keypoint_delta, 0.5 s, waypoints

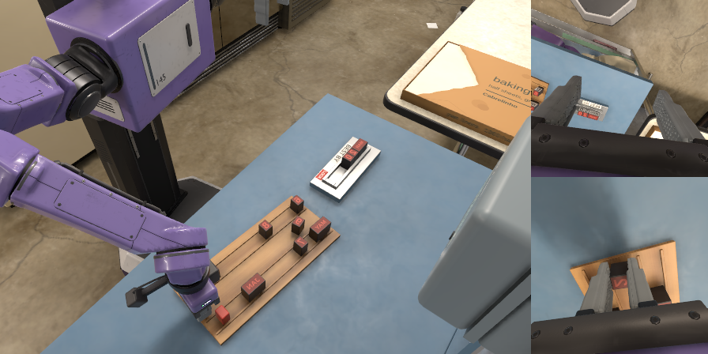R -123 735 305, 0 100 0, -61 0 79, 23. L 17 463 892, 0 100 0, 47 0 89, 94. Camera 773, 0 76 64, 100 0 0

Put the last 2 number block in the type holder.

R507446509486499517514500481 L500500499
